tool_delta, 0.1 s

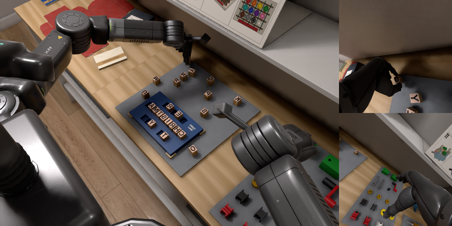R 166 580 301, 0 100 0, 78 0 63, 96, tips 15 -12 123, 21 106 124, 4 106 125, -13 107 122, -28 104 102. L -14 793 871, 0 100 -1, -24 -1 -97, 13, tips 15 -27 124, 16 -67 126, 6 -43 74, -10 -40 66, -22 -40 59. Base. Camera 1612, -9 79 61, 99 11 0

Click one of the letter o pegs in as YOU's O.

R500500500500500500500 L500500500500500500495t500497500i500505500m500500500r500500500l500500499
